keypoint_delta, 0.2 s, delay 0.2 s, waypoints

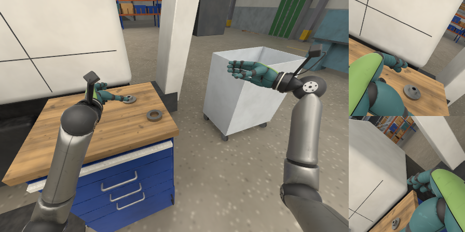R 222 188 493, -99 4 13, 13 -1 99, 96, tips 15 -12 123, 21 106 124, 4 106 125, -13 107 122, -28 104 102. L -232 266 461, 39 42 82, 84 19 -51, 96, tips 15 12 123, 23 -106 124, 6 -106 125, -10 -40 66, -21 -39 60. Camera 1462, 0 64 77, 100 0 0

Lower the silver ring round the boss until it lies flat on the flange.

R500500500 L555515555500544440521559473t500500500i500500500r500500500l501500500
